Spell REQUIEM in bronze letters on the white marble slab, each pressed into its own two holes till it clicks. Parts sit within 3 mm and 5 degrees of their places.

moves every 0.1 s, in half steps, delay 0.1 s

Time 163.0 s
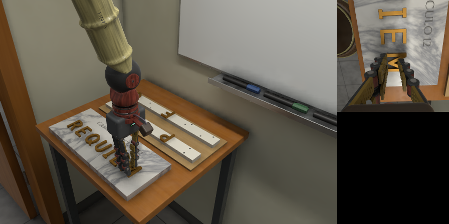C534 R476646401500600500570500571022e442481375

R498496499
hold
hold
hold
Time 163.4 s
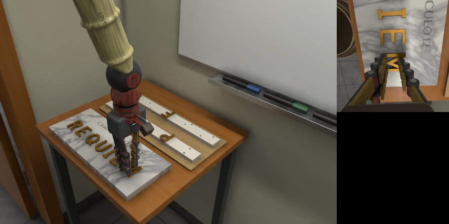C534 R476646401500600499570501571021e442481375

hold
hold
R498486496
R497474498500500500540
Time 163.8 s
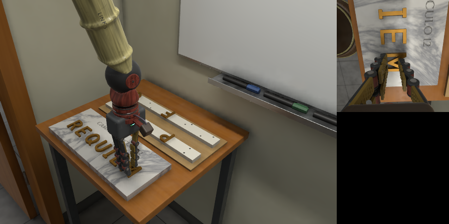C534 R476646401500600500570500571022e442481375

R497456501501500498540
R493444500503500495540
R490438501510500488540
R484442499518500483540
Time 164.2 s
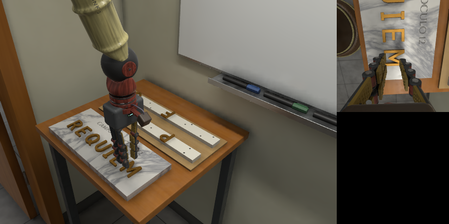C534 R475635401505600503570495571034e436471371

R481448500521500478540
R481456500522500476540
R485466502519500481540
R488476500514500485540
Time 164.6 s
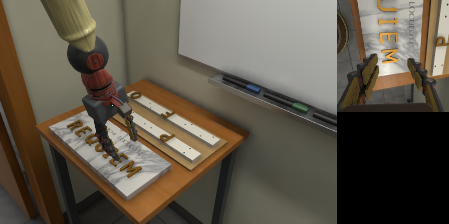C534 R472626401520596517568473569070e424464362

R488478500513498487540
R487480499512498489540
R484478499512500489540
R482478498511500486536
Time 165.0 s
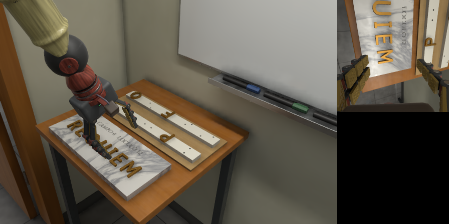C534 R470622402528593525564462567100e411468352

R479476499511500486500
R477476500511500490500
R479476499507500493500
R482482498505500496500
